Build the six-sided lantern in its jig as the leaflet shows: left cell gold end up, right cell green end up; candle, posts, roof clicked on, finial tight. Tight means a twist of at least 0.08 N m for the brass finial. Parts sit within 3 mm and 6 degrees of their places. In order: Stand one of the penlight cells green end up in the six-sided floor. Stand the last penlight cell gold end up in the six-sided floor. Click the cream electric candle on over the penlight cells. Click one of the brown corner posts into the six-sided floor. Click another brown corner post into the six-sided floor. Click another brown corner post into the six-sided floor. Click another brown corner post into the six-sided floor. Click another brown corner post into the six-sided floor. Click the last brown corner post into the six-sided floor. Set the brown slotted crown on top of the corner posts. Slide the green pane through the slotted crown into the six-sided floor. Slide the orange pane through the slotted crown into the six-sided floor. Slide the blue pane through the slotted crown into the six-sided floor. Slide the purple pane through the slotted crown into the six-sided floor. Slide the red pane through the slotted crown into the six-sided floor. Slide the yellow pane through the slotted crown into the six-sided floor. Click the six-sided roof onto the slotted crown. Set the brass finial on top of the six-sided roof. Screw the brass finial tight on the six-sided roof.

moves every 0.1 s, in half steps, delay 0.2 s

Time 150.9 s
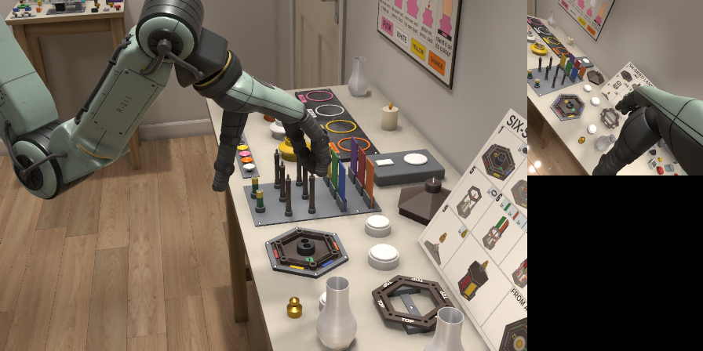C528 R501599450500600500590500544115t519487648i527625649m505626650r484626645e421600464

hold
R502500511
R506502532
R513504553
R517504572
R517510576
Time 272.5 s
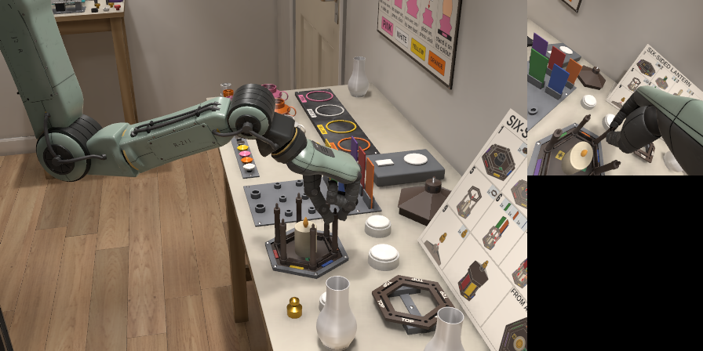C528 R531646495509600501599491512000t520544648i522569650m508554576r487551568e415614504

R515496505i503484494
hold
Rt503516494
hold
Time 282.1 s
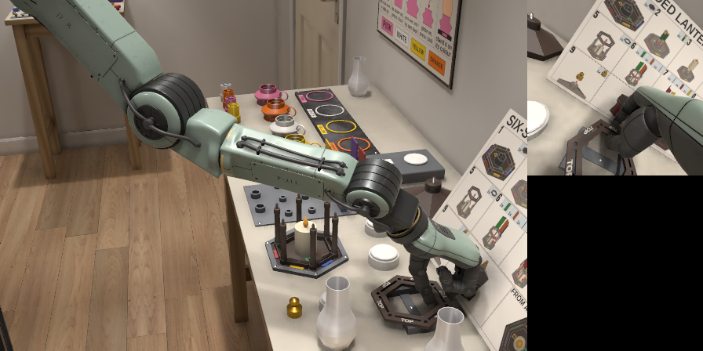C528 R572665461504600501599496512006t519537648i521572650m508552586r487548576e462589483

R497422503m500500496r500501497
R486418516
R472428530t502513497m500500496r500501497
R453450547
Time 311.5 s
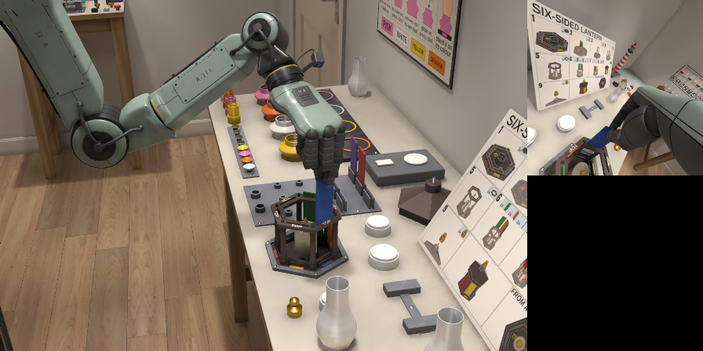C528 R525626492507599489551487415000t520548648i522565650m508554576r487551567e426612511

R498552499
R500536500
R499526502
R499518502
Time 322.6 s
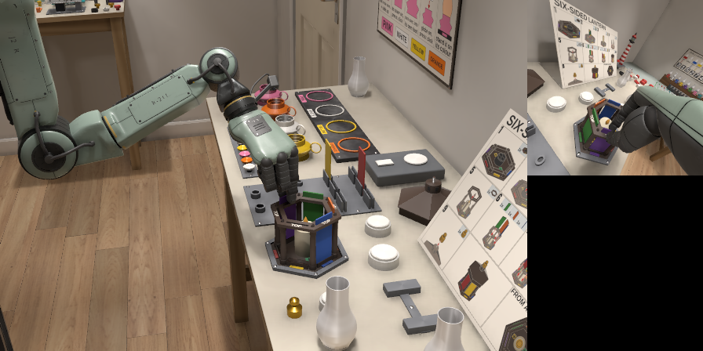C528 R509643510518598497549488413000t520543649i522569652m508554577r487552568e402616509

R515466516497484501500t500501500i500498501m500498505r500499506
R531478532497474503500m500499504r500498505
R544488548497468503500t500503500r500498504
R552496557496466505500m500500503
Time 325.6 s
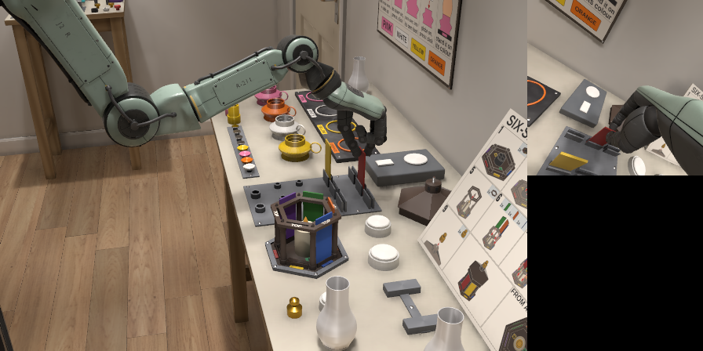C528 R551644556507600500600493501000t520544649i522566651m508552589r487548579e437607522

R500468500t501505498i501493498m500500498r500500499
R500446500t501508497i502489497m500499496r500500496
R497432497
R485428482t501509497m500500496r500500496
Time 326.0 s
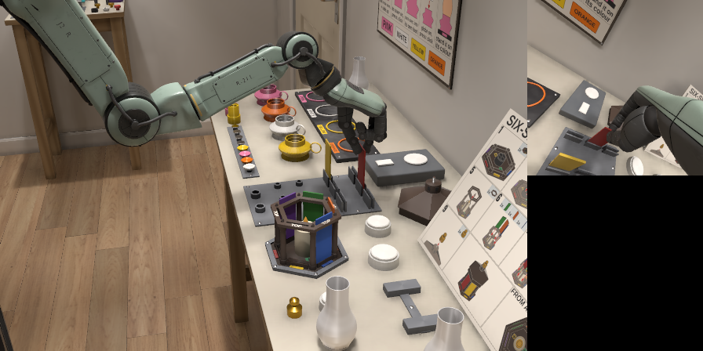C528 R551641556507600500600493501000t519545649i522564651m508552589r487548579e438607522

R468432459500500500500t501510497m500500496r500500497
R454444439m500500496r500500497
R442462426t501509497m500500496r500501497
R438478420500500500500
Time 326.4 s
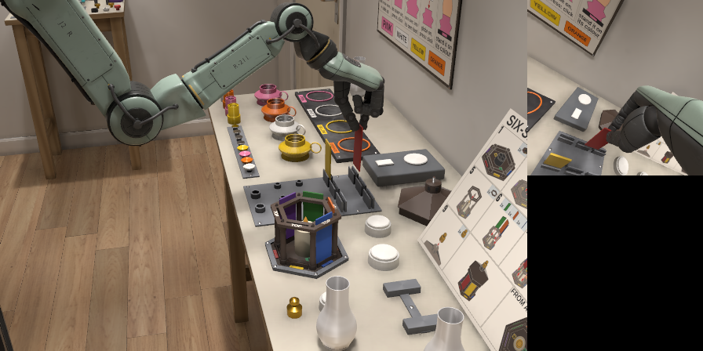C528 R547626552508600500600492501000t520545648i523562650m508552584r487548574e438607521

R436482417m500500496r500501497
R436482417
R436484417t501510497m500501497r500501497
R436484417500500500500
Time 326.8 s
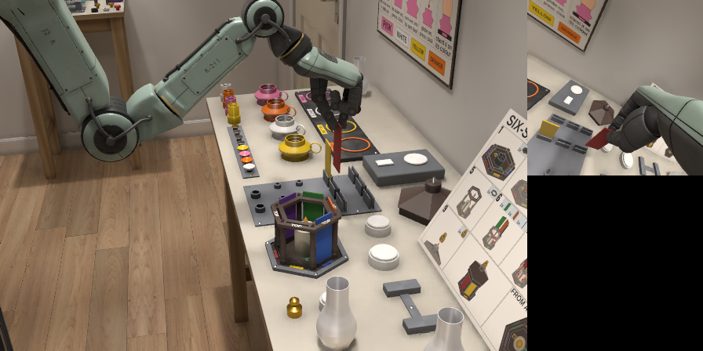C528 R534619535509600501600491501000t520545648i523562650m508552579r487549571e428611514

R436482417
R436482417i501492497m500501499r500502499
R438484418497502501500
R444494426
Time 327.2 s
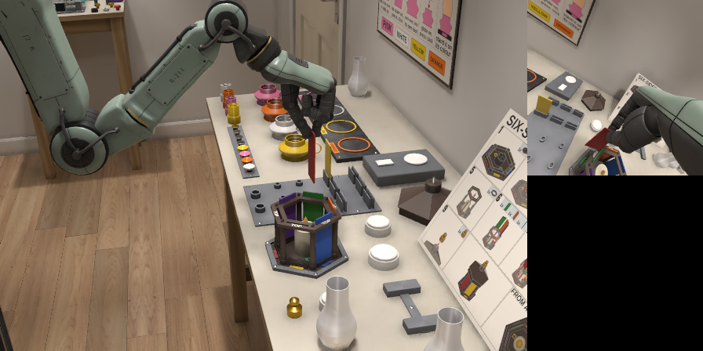C528 R520615517510599501599490501000t520545648i523562650m508553576r487550568e417614508

R452508438t502510497i501494498
R466526458500500500500
R484540479
R496536494
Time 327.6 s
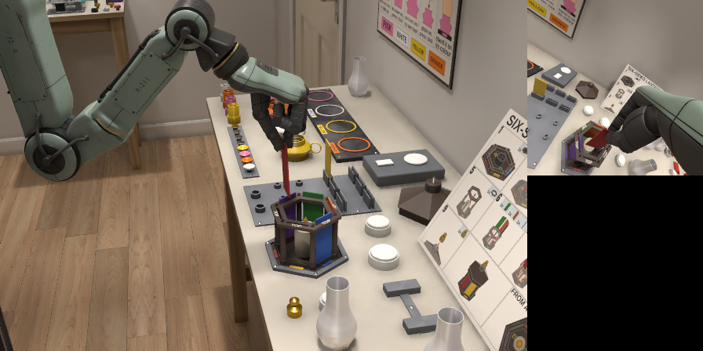C528 R508613501510599500599490501000t519544649i523560650m508554576r487552567e407615506

hold
R501504498
hold
hold
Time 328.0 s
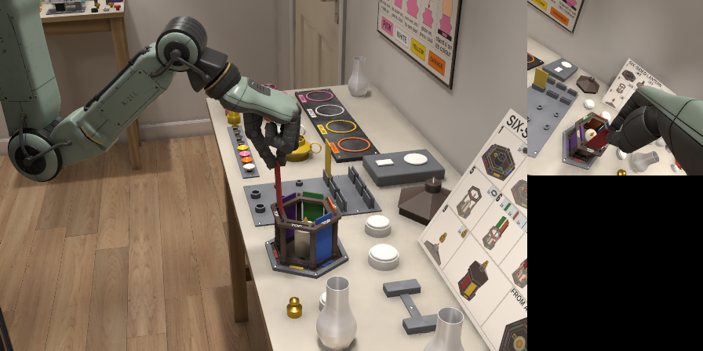C528 R506620499511599500599489501000t520544649i523560650m508554576r487552567e401616507

hold
hold
Rt502511497i500496499
hold
hold
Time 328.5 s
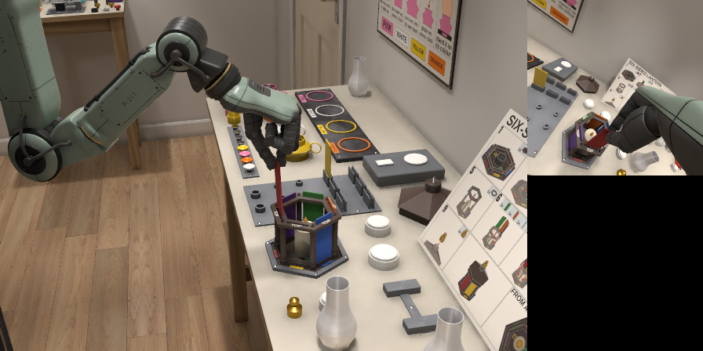C528 R506620498510599500599490501000t520544649i523560650m508554576r487552567e401616507

Rt502511497i501493498
R499502502
R501504503499502502500
R502506501499504502500
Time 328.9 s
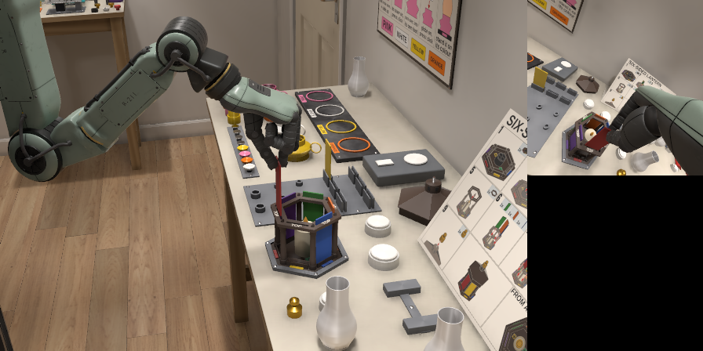C528 R506620498510599500599490501000t520546649i522563650m508554576r487552567e401616507

R502508501
R500510500
R500508500
R500506500
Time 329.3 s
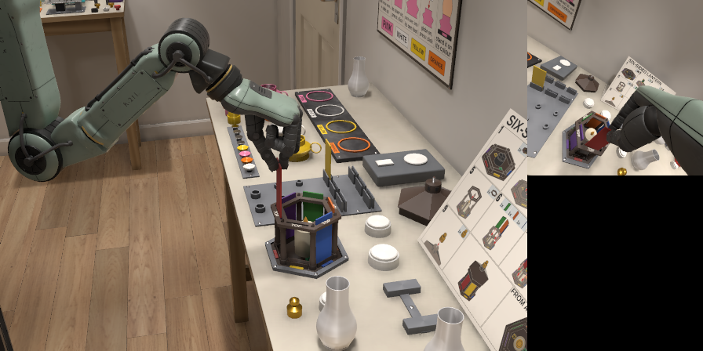C528 R506621499510600500600490499000t520546649i522563651m508554576r487552567e401616507

hold
hold
hold
R500520500
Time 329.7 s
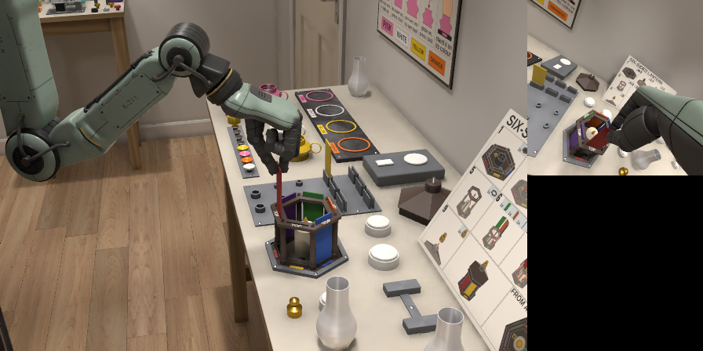C528 R506623499510600500600490499000t520546649i522563651m508554576r487552567e400616507

R500544500
R499562502
R499568502
R498558499
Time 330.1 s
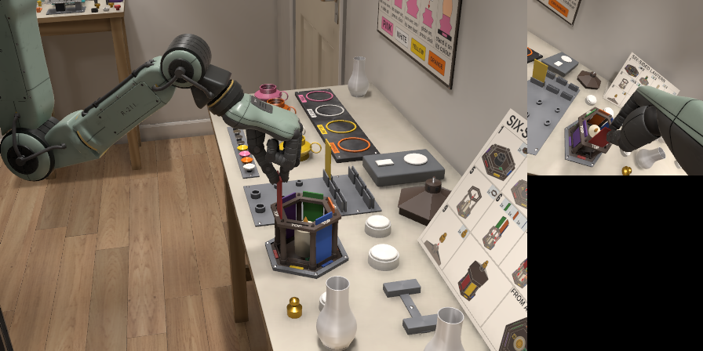C528 R506629499509600500600491499000t520546649i522563651m508554576r487552567e397616508

R498544499
R500532500
R500522500
R500512500
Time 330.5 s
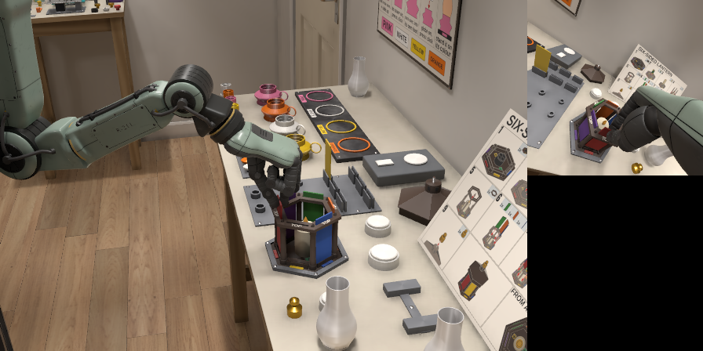C528 R506641499509600500600491499000t520546649i522563651m508554576r487552567e391615509

hold
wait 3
Rt501505499i501496499
R500500500t500501500i500501500
Rt500499500
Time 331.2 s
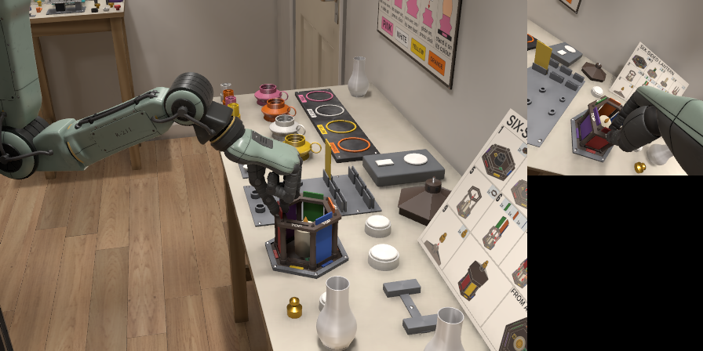C528 R506643499510600500600490499000t520546649i522563651m508554576r487552567e390615509

hold
Rt500499499i499502500
Ri499503501
Rt501496499i499508500m500500501r500500501
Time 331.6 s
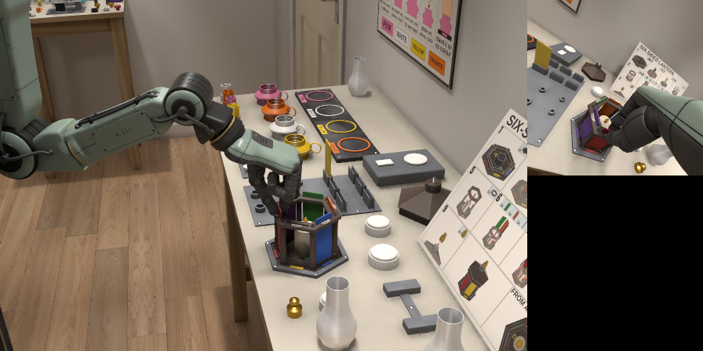C528 R506643499510600500600490499000t519544649i523562650m508554576r487552567e390615509

R500498500t501493500i498516499m500499506r500498505
R500482500i499512498m500498509r500499506
R501466504t499498501i499505500m500499505r500499506
R508468520497500501500t499502500i500499501m500500503r500499506
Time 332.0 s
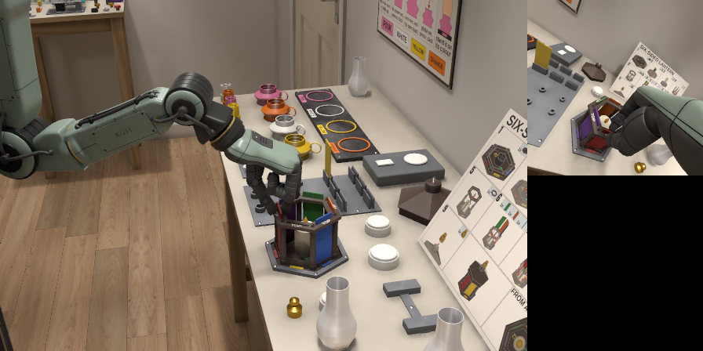C528 R506643499510600500600490499002t520540648i522568650m508553577r487552569e390615509

R516476538m500500503r500498505
R526488563495500502500t500502500m500500503r500498505
R534496582i500499500m500500503
R537500592496498501500m500500503
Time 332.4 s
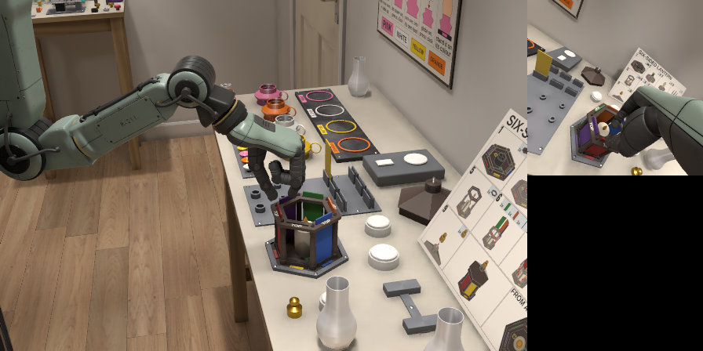C528 R508637503509600499600491499005t519538649i521574650m508552584r487549577e393616508

R538500595496498501500
R537500596496500501500m499500502
R537500596496500501500
R538500595497498501500
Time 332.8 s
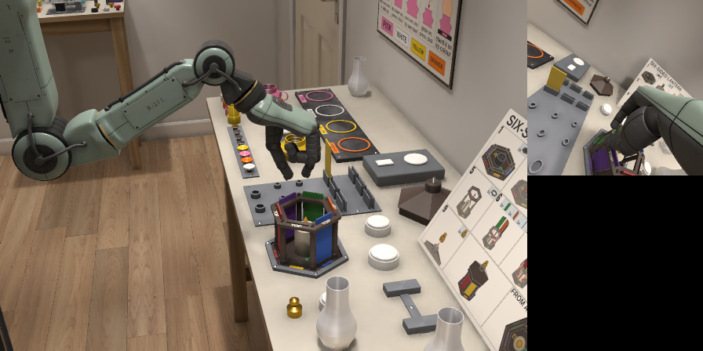C528 R516636522508599494600492500004t519539649i521573650m508552588r487548580e403616508

R538500595497498503500
R538498595497500501500
R536498594496500501500
R536500589
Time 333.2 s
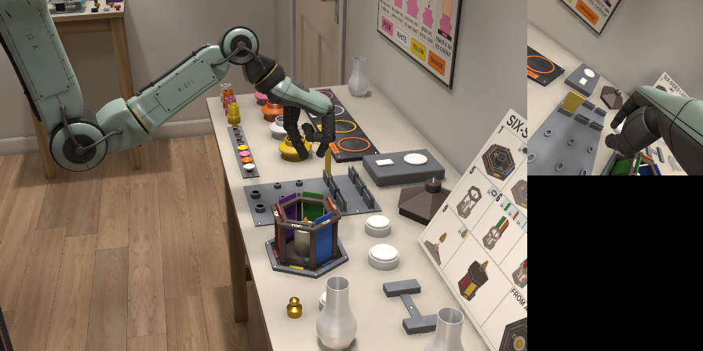C528 R524637543507599490600493500004t519539649i521573650m507552589r487548580e416614515

R532502582497498501500
R523512559497498501500
R513524534498500499500
R506534513
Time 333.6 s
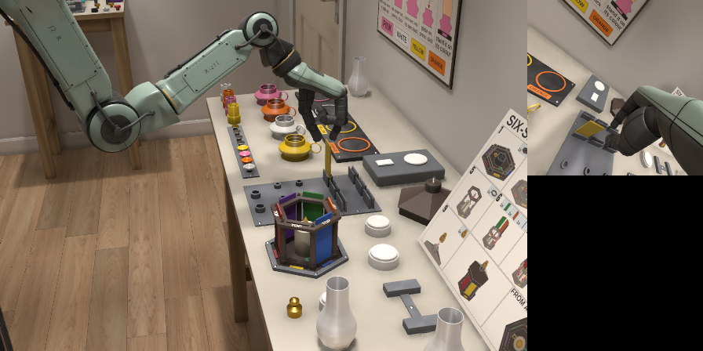C528 R532637563506599487600495501004t519539649i521573650m507552589r487548580e428610525

R501536503
R499524497
hold
hold
